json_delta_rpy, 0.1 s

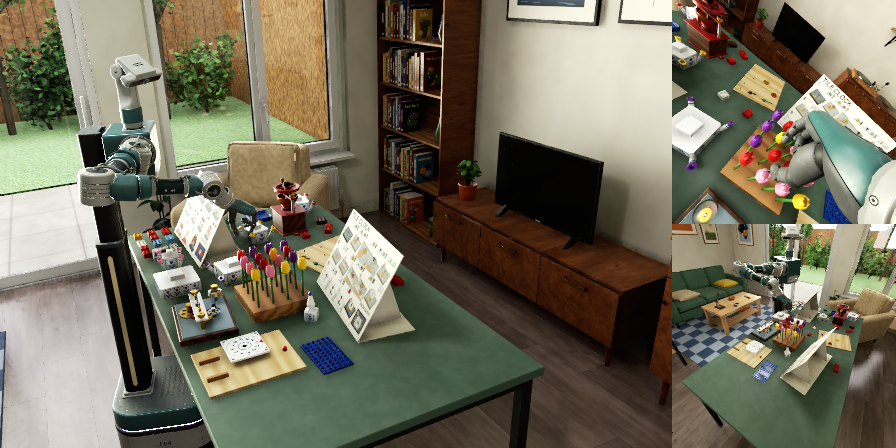R 396 -341 1027, -3 10 -99, 90 43 2, 21, tips 15 23 124, 15 75 126, 6 43 74, -10 40 66, -22 39 59. Base. Camera 418 -2178 1787, 14 91 -38, 98 -17 -4

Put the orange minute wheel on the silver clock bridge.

{"arm": {"position": {"x": 20.7, "y": 12.5, "z": -0.6}, "rotation": {"roll": 0.6, "pitch": 0.2, "yaw": -3.6}, "grip": 0.21, "middle": {"middle_x": 0.0, "middle_y": 0.0, "middle_z": -1.1}}}
